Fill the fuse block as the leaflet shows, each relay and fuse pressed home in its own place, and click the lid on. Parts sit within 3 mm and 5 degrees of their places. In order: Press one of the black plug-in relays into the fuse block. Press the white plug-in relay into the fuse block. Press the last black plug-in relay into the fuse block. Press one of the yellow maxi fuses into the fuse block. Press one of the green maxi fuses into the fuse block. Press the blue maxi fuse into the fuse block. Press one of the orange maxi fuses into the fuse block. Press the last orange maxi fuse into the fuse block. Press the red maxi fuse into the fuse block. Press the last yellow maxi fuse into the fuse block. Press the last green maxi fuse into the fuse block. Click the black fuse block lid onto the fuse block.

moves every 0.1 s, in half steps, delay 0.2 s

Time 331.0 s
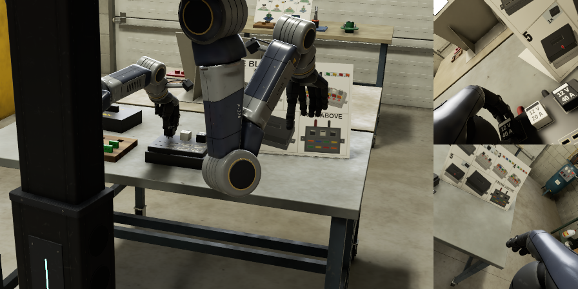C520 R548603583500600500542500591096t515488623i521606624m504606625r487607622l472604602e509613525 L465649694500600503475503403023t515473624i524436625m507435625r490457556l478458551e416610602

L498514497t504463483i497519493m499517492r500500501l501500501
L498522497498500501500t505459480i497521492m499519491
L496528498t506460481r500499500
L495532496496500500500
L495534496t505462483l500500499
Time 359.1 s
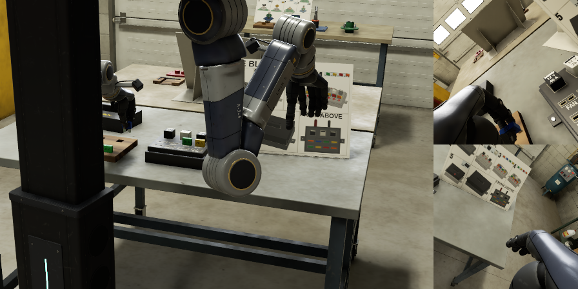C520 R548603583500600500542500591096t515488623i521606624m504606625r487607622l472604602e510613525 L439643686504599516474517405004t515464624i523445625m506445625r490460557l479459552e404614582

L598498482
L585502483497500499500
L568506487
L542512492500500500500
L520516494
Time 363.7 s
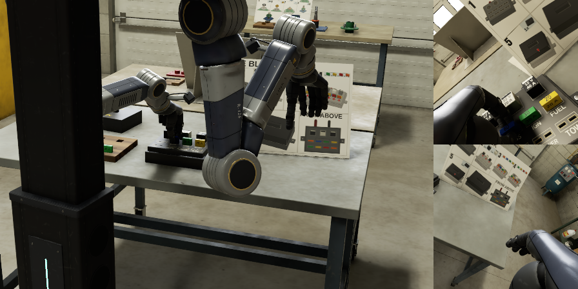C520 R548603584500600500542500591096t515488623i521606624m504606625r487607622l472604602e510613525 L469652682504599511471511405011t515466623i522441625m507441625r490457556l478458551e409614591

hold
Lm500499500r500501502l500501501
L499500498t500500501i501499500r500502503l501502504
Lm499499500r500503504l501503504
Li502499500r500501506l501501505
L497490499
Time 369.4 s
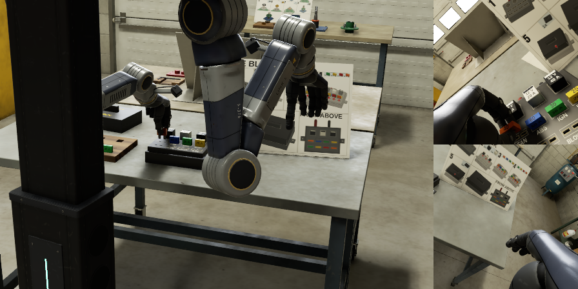C520 R548603583500600500542500591096t515488623i521606624m504606625r487607622l472604602e510613525 L460646684503599514473515405004t515463623i524444625m506444624r490458556l478458551e407614588

L497508499497500502500
L498508497
L499510498
L499512498
hold
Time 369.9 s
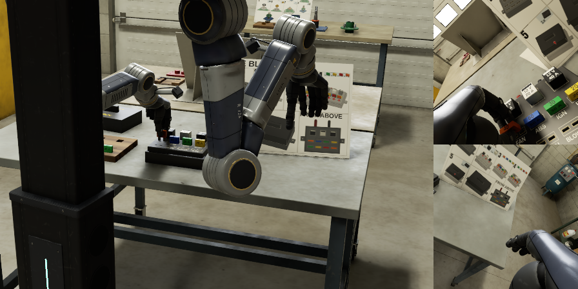C520 R548603584500600500542500591096t515488623i521606624m504606625r487607622l472604602e510613525 L460648684502599512473512404004t515463623i524444625m506444624r490458556l478458551e408614589

hold
hold
L499516498498500501500t503475489i497513495m499511494l500501501
L498526497t505462479i496520491m498518490
L498530497497500499500t506460477i495521490m498519489r499499500
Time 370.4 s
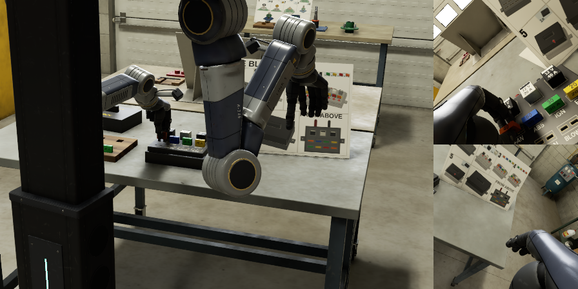C520 R548603583500600500542500591096t515488623i521606624m504606625r487607622l472604602e510613525 L460650684502599512473512404004t515463623i524444625m506444624r490458556l478458551e408614589

L495532496496500500500l501500499
L496532498t507460476
hold
L498516497
L499504498497500502500
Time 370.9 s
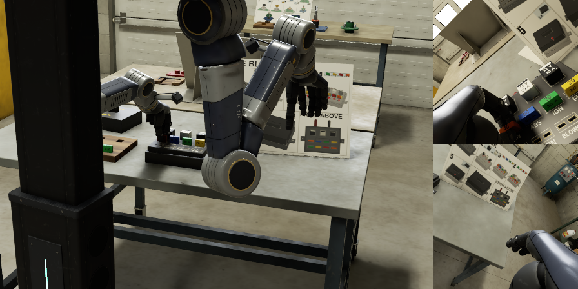C520 R548602583500600500542500591096t515488623i521606624m504606625r487607622l472604602e510613525 L460652684502599512473513404002t516463623i525446625m507446623r490457556l478459551e408614589

L500500500498500501500
L499498498
hold
hold
Lt502478490i497510495m498510495
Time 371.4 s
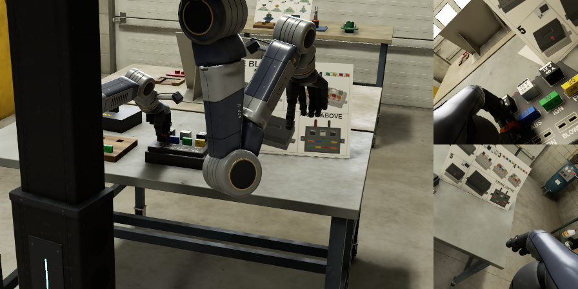C520 R548603584500600500542500591096t515488623i521606624m504606625r487607622l472604602e510613525 L460652684501599512473512404002t516463623i525445625m508445624r490457556l478459551e407614589

L500500500t499500500i500501500m500501500
L499502498t500501500i500499500m500499500
L499502498t500502500i500497500m500497500
Lm500497500
hold
L498498501m501497500
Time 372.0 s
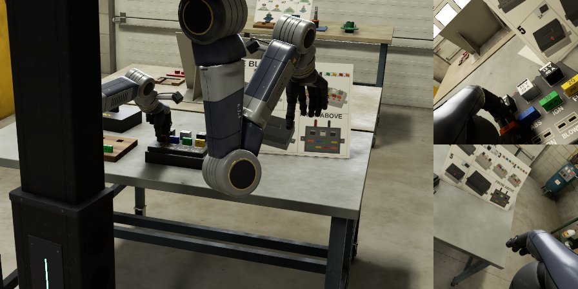C520 R548603583500600500542500591096t515488623i521606624m504606625r487607622l472604602e510613525 L460652684502599512473512404007t516466624i525443625m507444624r490457556l478459551e407614589

L498486501m501496500
L496470500
L486456500
L468454499t500504500i500496500m500497501r500501502l500501501
L440468499502500499500i499495500m499497501l500501503
L415484498t499503501m498497501r500502506l501502506
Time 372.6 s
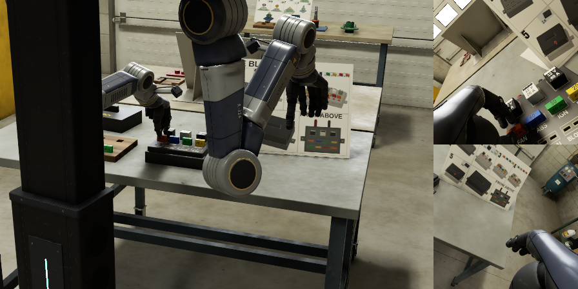C520 R548603584500600500542500591096t515488623i521606624m504606625r487607622l472604602e510613525 L459646684502599512473512404010t516466624i525442625m508440624r490457556l478459551e408614589

L402496499502500499500i499498501r500501504l501501505
L398500501503500498500l500500503
L398504501503500498500r500500502l500500503
L399506499503500498500l500500502
L399506499503500498500r500500502
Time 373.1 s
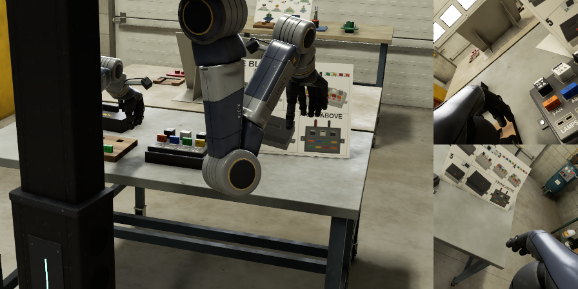C520 R548603583500600500542500591096t515488623i521606624m504606625r487607622l472604602e510613525 L434642684503599514473514405018t515470625i524437626m506437625r490459562l478460557e404614579

L397506500504500500500r500500502l501500501
L400510500504500500500r500500502
L406518499
L422528498502500499500r500501501
L442534499
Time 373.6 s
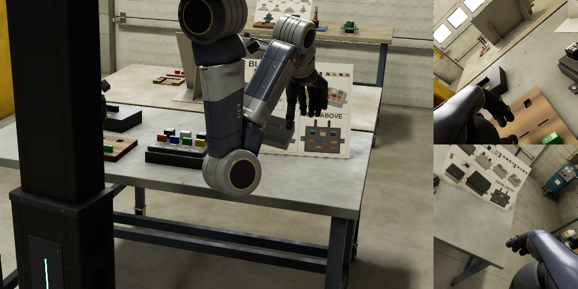C520 R548603583500600500542500591096t515488623i521606624m504606625r487607622l472604602e510613525 L407644684505598517474518405018t515470625i524437626m506437625r490459565l479461559e405614577

L468530499
L487522499
L496512498
L499504498
hold
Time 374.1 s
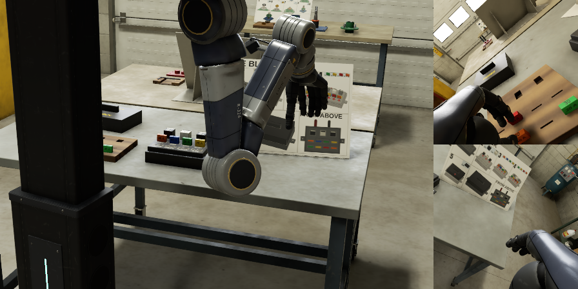C520 R548603584500600500542500591096t515488623i521606624m504606625r487607622l472604602e510613525 L396652685505598518474519405018t515470625i524437626m506437625r490460566l479461559e405614578

hold
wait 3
L502498499
hold
hold
hold
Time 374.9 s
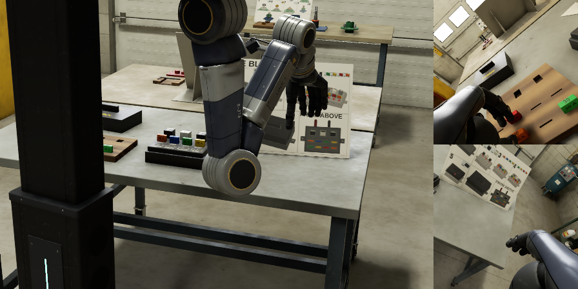C520 R548603584500600500542500591096t515488623i521606624m504606625r487607622l472604602e510613525 L396652685505598518474519405018t515470625i524437626m506437625r490460566l479461559e405614578

L499518498
L498536497t500495500i500505500m500503501
L498532497t500494500i500506500m500504501
L499518498i500506500m500505500
L499508498t500495500i500506500m500506500
Lt500499500i500507500m500506500
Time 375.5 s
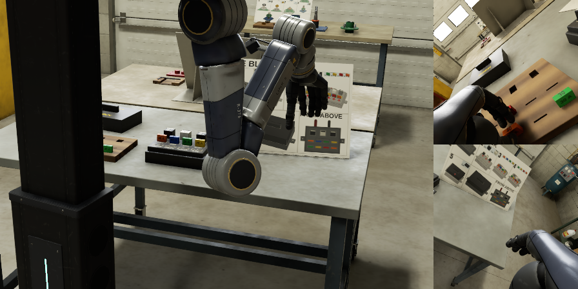C520 R548603584500600500542500591096t515488623i521606624m504606625r487607622l472604602e510613525 L396658685505598518474519405010t515465625i524441626m506440626r490460566l479461559e405614577

Li500501499m500503499
Lt501492498i499505498m500503498r500500499
L499500498t502484495i498506497m499504497r500500497l500500497
L499488498t502479492i498509496m499507496
L500476500t502481493r500500497
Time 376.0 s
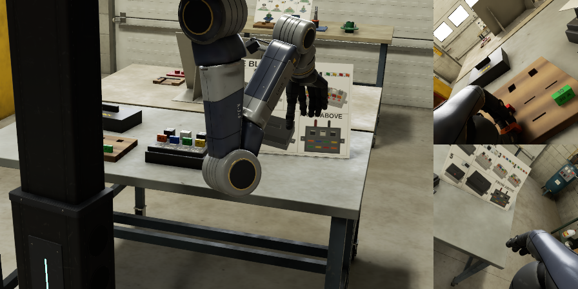C520 R548603584500600500542500591096t515488623i521606624m504606625r487607622l472604602e510613525 L396659684505598518474519405006t515465625i524445626m507444625r490460565l479461559e405614577

L500464500i498510496m500508496r500500497l501499498
L504456500l501499498
L517450496r500500497l501499498
L535448492l500500498
L561458487r500499497l500500498
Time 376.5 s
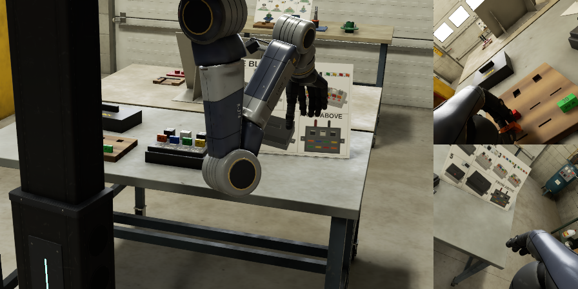C520 R548603584500600500542500591096t515488623i521606624m504606625r487607622l472604602e510613525 L397650685505598518474519405004t515463625i525445625m507444625r490460561l479460555e405614577

L583474482
L595488481498500501500r500499498l500499498
L600496481
L601498480
L601500480499500498500r500499499l500499499
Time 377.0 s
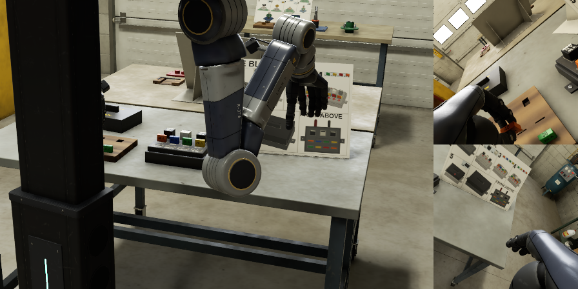C520 R548603583500600500542500591096t515488623i521606624m504606625r487607622l472604602e510613525 L415643681504598517474518405004t515463625i525445625m507444625r490459558l479459552e403614573

L600500481497500499500
L600500481
L600498481r499498499
L601498480497500499500
L601498480
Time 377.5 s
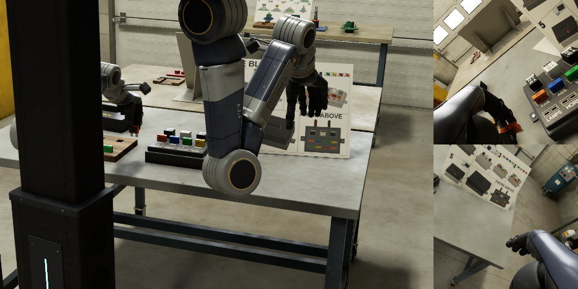C520 R548603584500600500542500591096t515488623i521606624m504606625r487607622l472604602e510613525 L443643676504599516474517405004t515463625i525445625m507444625r490458556l478458551e401614575

L600498481
L598498482
L595500481
L582504483
L565506486497500499500
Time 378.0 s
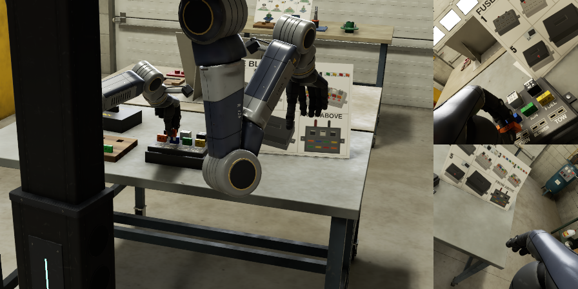C520 R548603584500600500542500591096t515488623i521606624m504606625r487607622l472604602e510613525 L471643672504599515474515405004t515463625i525445625m507444625r490457555l478458551e406614586

L541512490
L517516494t503481493
L505510497
hold
hold
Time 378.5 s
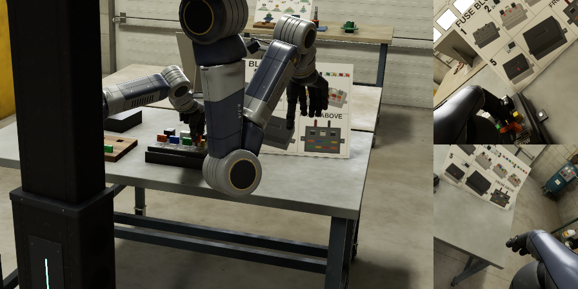C520 R548603583500600500542500591096t515488623i521606624m504606625r487607622l472604602e510613525 L486646669504599514474514404004t515463625i525445625m507444625r490457555l478458551e412613594

hold
hold
hold
L494500499
hold
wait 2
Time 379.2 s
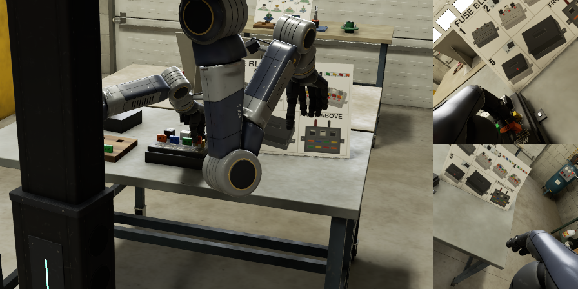C520 R548603583500600500542500591096t515488623i521606624m504606625r487607622l472604602e510613525 L486646669504599514474514405004t515463625i525445625m507444625r490457555l478458551e412613593

L500502500497496502500
L500506500496492505500
L499508498498494504500
L497510499498498501500
L497510499
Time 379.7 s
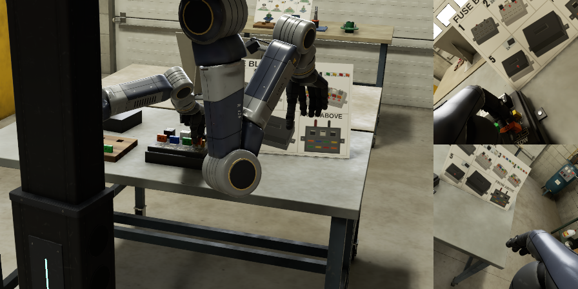C520 R548603584500600500542500591096t515488623i521606624m504606625r487607622l472604602e510613525 L486647669501599512477512403004t515463625i525445625m507444625r490457555l478458551e414613595

L497510499
hold
hold
hold
L496516498t504476490i496512495m499510495r500500501
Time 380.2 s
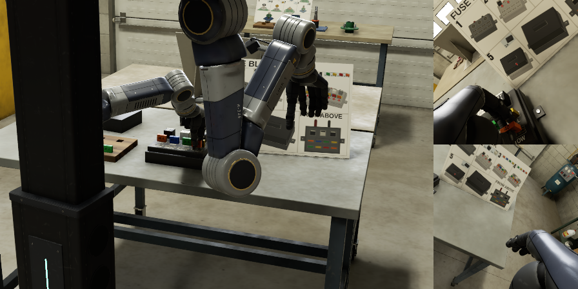C520 R548603583500600500542500591096t515488623i521606624m504606625r487607622l472604602e510613525 L486649669501599512477512403004t515463625i525445625m507444625r490457555l478458551e413613595

L496526498t506464481i495519492m498517491l501501501
L495530496497500502500t508456473i494524489m498521488
L495530496i497524488
L494532499i499525488
Lt507457473i496525487m498521487r500500499l500500499
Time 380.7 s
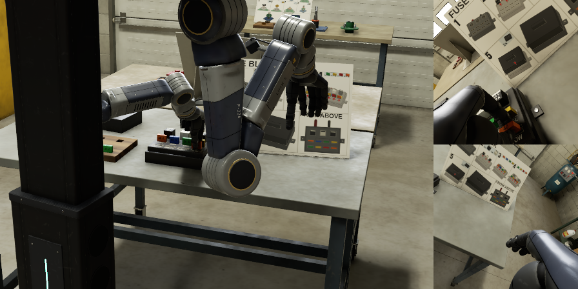C520 R548602583500600500542500591096t515488623i521606624m504606625r487607622l472604602e510613525 L487651668502599512477512403002t515462624i522445626m506444625r490457557l478459552e414612595

L494512499
L496502500498498501500
L496496500
L497494499
L497494499
